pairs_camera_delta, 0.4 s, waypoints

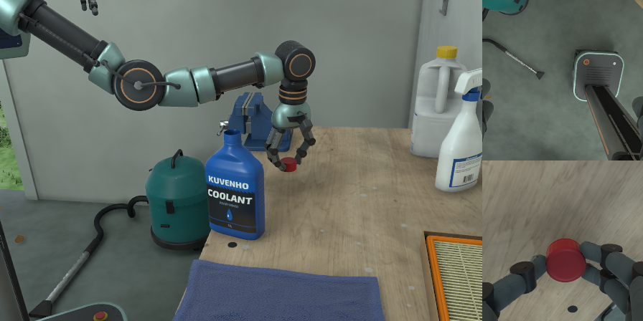R 111 -1 1073, 1 88 48, -92 19 -33, 28, tips 0 -21 144, 12 23 146, -12 23 146. L -462 -471 1442, 4 91 42, 42 37 -83, 126, tips 0 75 145, 12 -74 147, -12 -74 147. Camera 527, -4 -91 -42

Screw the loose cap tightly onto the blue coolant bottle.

R: position x=-2 y=-24 z=-44 rotation rx=+0.6 ry=-19.7 rz=-12.7 grip=-15 thumb thumb_x=+0 thumb_y=+32 thumb_z=-17 index index_x=+0 index_y=-26 index_z=-11 middle middle_x=+0 middle_y=-28 middle_z=-11 | L: position x=+0 y=+0 z=+0
